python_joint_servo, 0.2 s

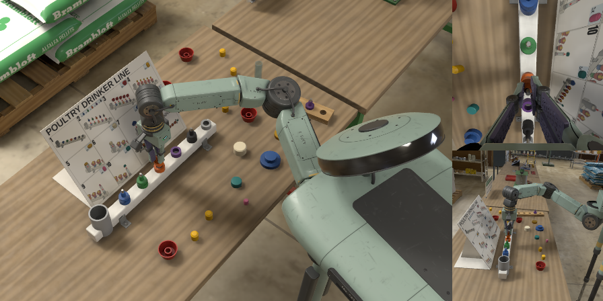R joints 24 107 -85 90 -73 95 -37, 718 212 116, 0 0 -100, 97 26 0, 11. Torso joints 590. Base. Camera -265 661 1528, 50 -35 -79, -58 -82 0
arm.servo_j([0.416, 1.874, -1.475, 1.578, -1.267, 1.663, -0.645])
arm.gripper.move(0.011)
torso.move(0.590)
base.move(0.000, 0.000, 0.000)

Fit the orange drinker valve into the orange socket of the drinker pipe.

arm.servo_j([0.417, 1.867, -1.483, 1.585, -1.275, 1.655, -0.641])
arm.gripper.move(0.006)
